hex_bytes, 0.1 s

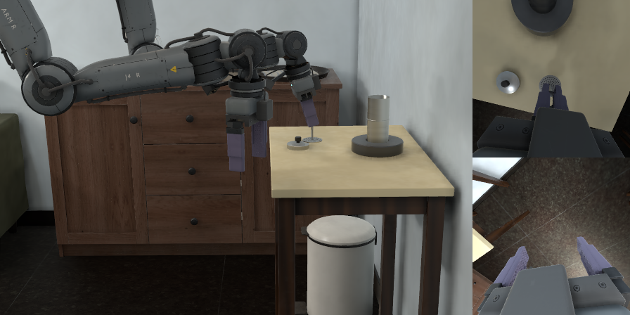R 15 370 1281, 0 100 0, -42 0 -91, 94. L 189 414 1770, 28 96 2, 7 0 -100, 10. Base. Camera 517, -1 28 96, 100 2 0

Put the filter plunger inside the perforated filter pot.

8008008008008008000008E47DC73E800800800FFF800800800
